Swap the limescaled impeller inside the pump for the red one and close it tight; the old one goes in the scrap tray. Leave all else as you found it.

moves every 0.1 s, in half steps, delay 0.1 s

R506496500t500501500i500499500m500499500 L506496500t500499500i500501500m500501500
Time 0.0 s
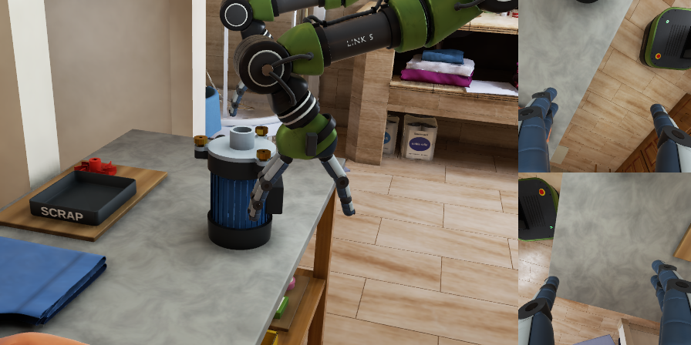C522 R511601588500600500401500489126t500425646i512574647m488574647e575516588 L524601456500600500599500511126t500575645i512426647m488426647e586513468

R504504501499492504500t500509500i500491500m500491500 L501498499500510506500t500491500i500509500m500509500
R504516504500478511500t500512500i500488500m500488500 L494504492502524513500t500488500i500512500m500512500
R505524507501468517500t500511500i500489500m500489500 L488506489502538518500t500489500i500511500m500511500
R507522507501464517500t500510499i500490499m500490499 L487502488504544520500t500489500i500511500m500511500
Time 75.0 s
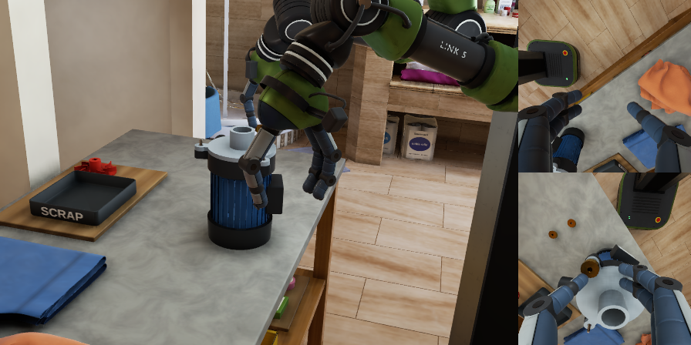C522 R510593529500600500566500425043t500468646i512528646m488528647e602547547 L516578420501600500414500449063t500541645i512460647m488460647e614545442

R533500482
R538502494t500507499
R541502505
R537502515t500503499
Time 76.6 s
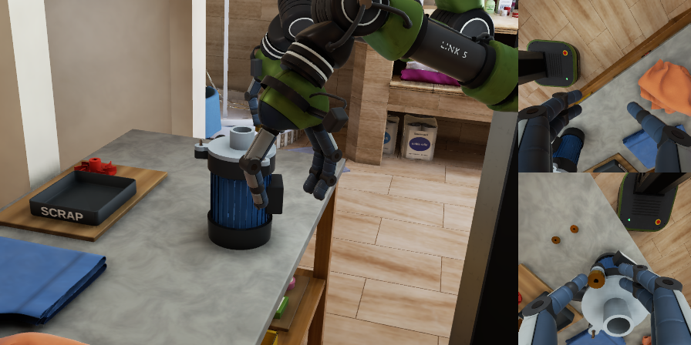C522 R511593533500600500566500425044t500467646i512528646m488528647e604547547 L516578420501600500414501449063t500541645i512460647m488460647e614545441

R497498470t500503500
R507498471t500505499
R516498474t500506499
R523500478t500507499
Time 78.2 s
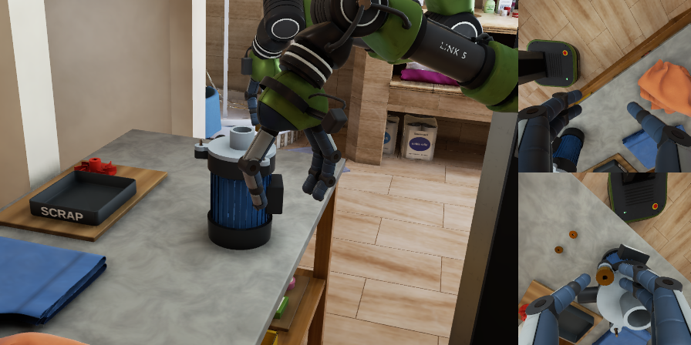C522 R509594536500600499529499404039t500471645i512528646m488528647e597548544 L516578420500600500414501449063t500541645i512460647m488460647e614545442

R504500501503562500500
hold
hold
R503498500500502500500
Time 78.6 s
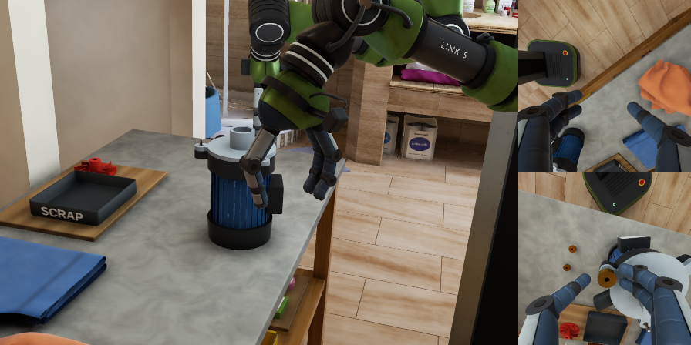C522 R509594537500600500502500400039t500471645i512528646m488528647e592549542 L516578420500600500414500449063t500541645i512460647m488460647e614545442

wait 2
Rt500504500i500497500m500495500
Rt500505500i500496500
Rt500505500m500495500
Rt500505500i500496501m500495500
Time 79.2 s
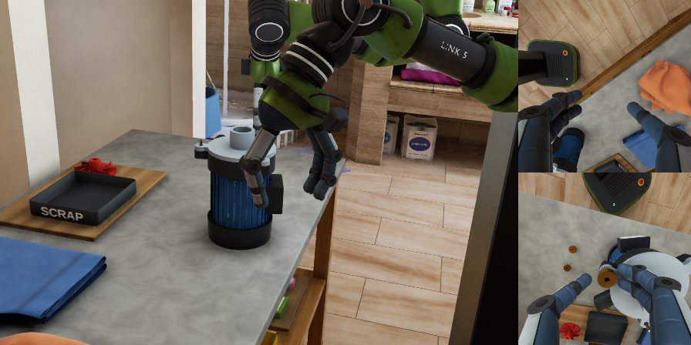C522 R509594537500600500502500400032t500475645i512525646m488524647e592549542 L516578420500600500414500449063t500541645i512460647m488460647e614545442

Rt500505500i500496501m500495500
Rt500505500i500496500m500495500
Rt500505500i500494500m500494500
Rt500505500i500494500m500494500
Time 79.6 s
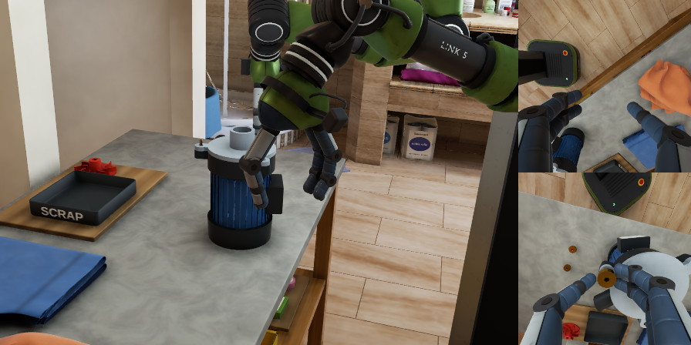C522 R509594537500600500502500400022t500481645i512521647m488519647e592549542 L516578420500600500414500449063t500541645i512460647m488460647e614545442

Rt500505500i500495500m500499500
Rt500499500i500494500m500500499
Rt500506497i500495498m500493497
Rt500511495i500492496m500488496
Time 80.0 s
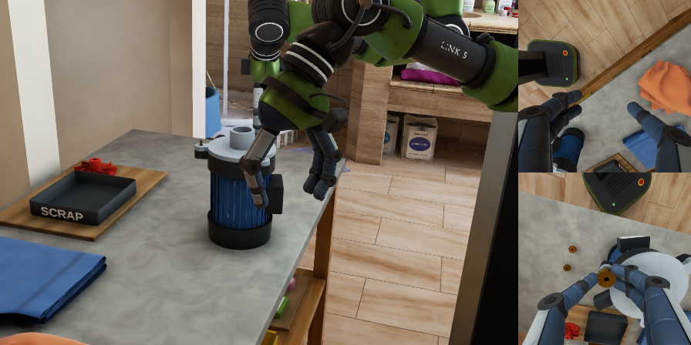C522 R509594537500600500502500400018t500482646i512517648m488518647e592549542 L516578420500600500414500449063t500541645i512460647m488460647e614545442

R501500501500494500500t500512495i500492496
R501498501500460500500t500511496
R500498500500424500500
R501498499500394500500
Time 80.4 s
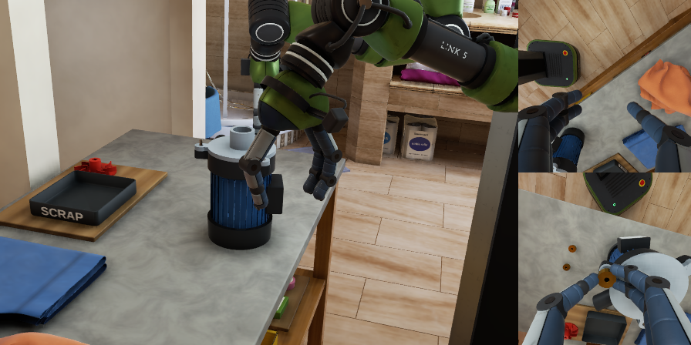C522 R509594537500600500513500401015t500484645i512516646m488517647e595548543 L516578420500600500414501449063t500541645i512460647m488460647e614545442

R501498499499384501500t500511496i500491497m500489496
R503498500499380501500t500513495i500490497m500488496
R501498499500380503500t500514494i500489496m500487495
R501498499500380503500t500515494m500486495
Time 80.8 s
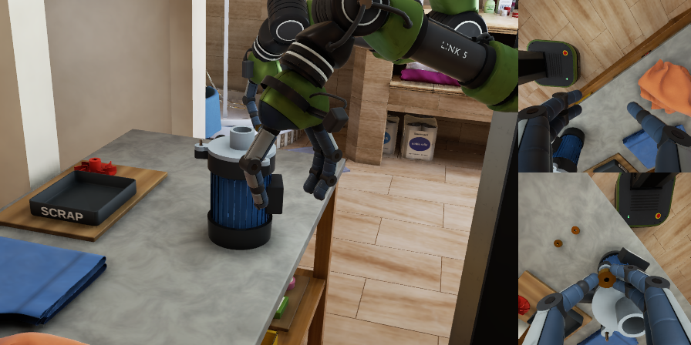C522 R509594536501600500571499430015t500484645i512515646m488516647e606546545 L516578420500600500414500449063t500541645i512460647m488460647e614545442

R503498497500386503500
R501498499500418503500
hold
hold
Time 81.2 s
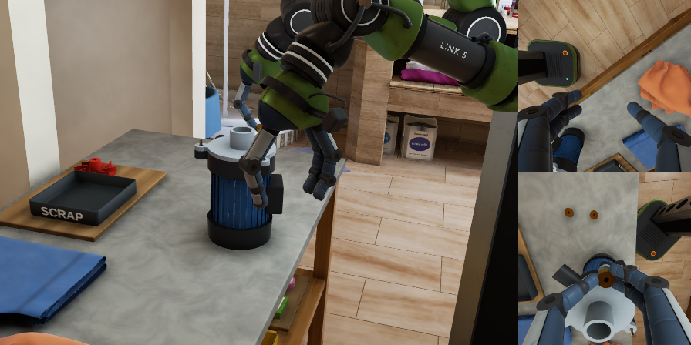C522 R509594536501600501598499481014t500484645i512515646m488516647e612545543 L516578420500600500414500449063t500541645i512460647m488460647e614545442

R503498500499496501500t500510497i500493498m500490497
hold
Rt500510496
Ri500493497
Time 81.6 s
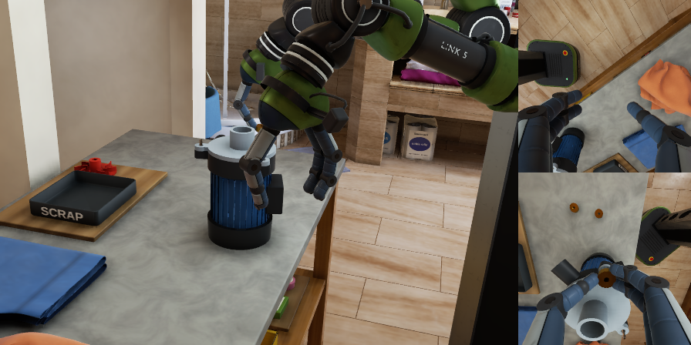C522 R509594536500600500599500485015t500484645i512516647m488516647e612545543 L516578420500600500414500449063t500541645i512460647m488460647e614545442

Rt500505498i500496498m500495498
Rt500500501i500499500m500499500
Rt500498500i500501500m500501500
Rt500498500i500503500m500503500
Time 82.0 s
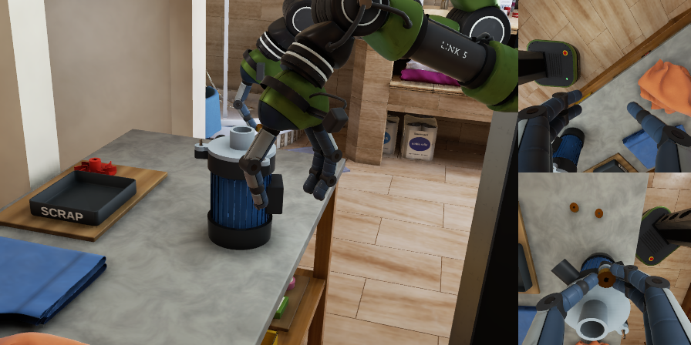C522 R509594536500600500599500485017t500482646i512516647m488517647e612545543 L516578420500600500414500449063t500541645i512460647m488460647e614545442

Rt500497500i500504500m500504500
Rt500492500i500509500m500508500
Rt500490500i500510500m500509500
hold
